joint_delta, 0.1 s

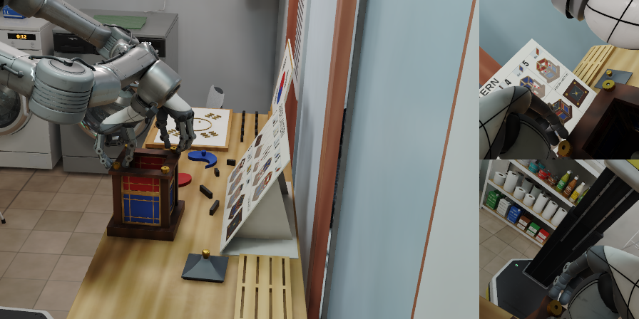R joints 69 33 -75 103 111 -91 -98, 460 -45 198, 0 0 -100, -100 0 0, 24, tips 15 31 134, 26 71 135, 7 71 135, -11 44 71. L joints 42 41 -62 120 26 -74 58, 579 77 200, 0 0 -100, -92 40 0, 23, tips 15 -31 134, 25 -70 135, 7 -71 136, -11 -43 71. Torso joints 851. Base. Camera 848 -1397 842, -6 91 -41, 100 9 4

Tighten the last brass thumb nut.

R501499498500500499504499t500500500i500500500m500500500r500500500 L500499499499499500499501t500500500i500500500m500499500r500500500 B500500500
